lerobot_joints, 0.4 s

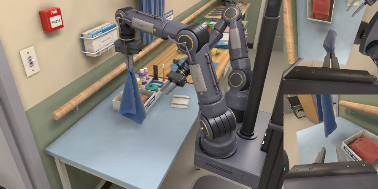R joints 23 25 25 128 76 27 -141, 418 -41 164, 33 80 -50, 92 -39 -1, 34. L joints -41 28 -36 62 -4 98 -72, 488 167 377, 0 0 -100, -98 -18 0, 4. Torso joints 451. Base. Camera -128 1002 830, 48 -72 -50, -84 -53 -4
{"right_j1.pos": 22.7, "right_j2.pos": 24.7, "right_j3.pos": 25.2, "right_j4.pos": 128.3, "right_j5.pos": 75.8, "right_j6.pos": 26.6, "right_j7.pos": -141.2, "right_grip.pos": 31, "left_j1.pos": -40.6, "left_j2.pos": 27.8, "left_j3.pos": -35.6, "left_j4.pos": 61.7, "left_j5.pos": -4.1, "left_j6.pos": 97.8, "left_j7.pos": -72.3, "left_grip.pos": 4, "t1.pos": 450.7, "forward.pos": 0.0, "left.pos": 0.0, "turn_left.pos": 0.0}

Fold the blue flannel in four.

{"right_j1.pos": 20.0, "right_j2.pos": 30.0, "right_j3.pos": 25.6, "right_j4.pos": 123.3, "right_j5.pos": 71.3, "right_j6.pos": 29.8, "right_j7.pos": -139.1, "right_grip.pos": 31, "left_j1.pos": -41.2, "left_j2.pos": 28.2, "left_j3.pos": -37.9, "left_j4.pos": 61.4, "left_j5.pos": -3.0, "left_j6.pos": 97.9, "left_j7.pos": -60.5, "left_grip.pos": 0, "t1.pos": 450.8, "forward.pos": 0.0, "left.pos": 0.0, "turn_left.pos": 0.0}
